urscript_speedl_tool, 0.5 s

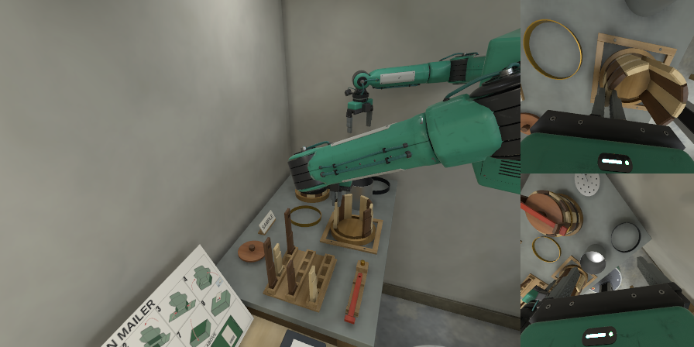R 408 428 1255, 0 100 1, 86 -1 50, 110. L 238 641 973, 0 100 1, 89 0 -45, 10. Base. Camera 770, -5 44 90, 99 11 0

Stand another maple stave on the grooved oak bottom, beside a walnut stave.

speedl(in_tool([0.000, 0.000, 0.000, 0.00, 0.00, 0.00]), a=5) # right
rq_move(0) # right
speedl(in_tool([0.000, -0.001, -0.002, 0.00, 0.00, 0.02]), a=5) # left
rq_move(177) # left
set_base([0.000, 0.000, 0.000])
